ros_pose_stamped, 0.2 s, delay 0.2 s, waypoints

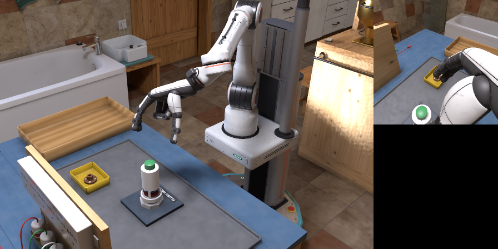R 627 136 289, 48 16 -86, 31 -95 0, 120, tips 21 -4 177, 34 137 178, 9 137 178, -14 57 93, -30 55 84. Base. Camera 1261 1040 972, -55 -66 -51, -76 65 0
pose: {position: {x: 0.6270, y: 0.1365, z: 0.2894}, orientation: {x: -0.953, y: -0.153, z: -0.258, w: 0.040}}
gripper: {position: 0.1202}
thumb: {thumb_x: 0.0210, thumb_y: -0.0043, thumb_z: 0.1766}
index: {index_x: 0.0342, index_y: 0.1374, index_z: 0.1783}
middle: {middle_x: 0.0093, middle_y: 0.1370, middle_z: 0.1781}
ring: {ring_x: -0.0138, ring_y: 0.0575, ring_z: 0.0933}
little: {little_x: -0.0300, little_y: 0.0553, little_z: 0.0843}
base: {forward: 0.0000, left: 0.0000, turn_left: 0.000}

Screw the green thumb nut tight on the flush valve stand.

pose: {position: {x: 0.5867, y: 0.1261, z: 0.2994}, orientation: {x: -0.924, y: -0.173, z: -0.335, w: 0.064}}
gripper: {position: 0.1201}
thumb: {thumb_x: 0.0211, thumb_y: -0.0041, thumb_z: 0.1766}
index: {index_x: 0.0341, index_y: 0.1376, index_z: 0.1782}
middle: {middle_x: 0.0093, middle_y: 0.1372, middle_z: 0.1781}
ring: {ring_x: -0.0138, ring_y: 0.0579, ring_z: 0.0932}
little: {little_x: -0.0296, little_y: 0.0553, little_z: 0.0843}
base: {forward: -0.0002, left: -0.0001, turn_left: 0.000}
